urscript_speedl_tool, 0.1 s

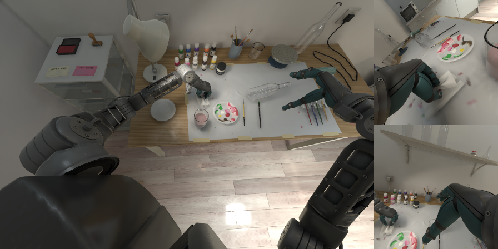R 350 351 257, -32 86 40, 28 -31 91, 96, tips 15 -12 123, 21 106 124, 4 106 125, -13 107 122. L 103 675 452, 0 100 0, -99 0 -11, 19, tips 15 -30 124, 21 -64 126, 4 -64 125, -13 -64 122. Base. Camera 699, 0 93 36, 100 0 0

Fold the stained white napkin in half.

speedl(in_tool([0.000, 0.000, 0.000, 0.00, 0.00, 0.00]), a=5) # right
rq_move(0) # right
set_thumb([0.000, 0.000, 0.000]) # right
set_index([0.000, 0.000, 0.000]) # right
set_middle([0.000, 0.000, 0.000]) # right
set_ring([0.000, 0.000, 0.000]) # right
speedl(in_tool([0.009, 0.011, -0.010, 0.00, 0.00, 0.00]), a=5) # left
rq_move(203) # left
set_thumb([0.000, 0.000, 0.000]) # left
set_index([0.000, 0.000, 0.000]) # left
set_middle([0.000, 0.000, 0.000]) # left
set_ring([0.000, 0.000, 0.000]) # left
set_base([0.000, 0.000, 0.00])
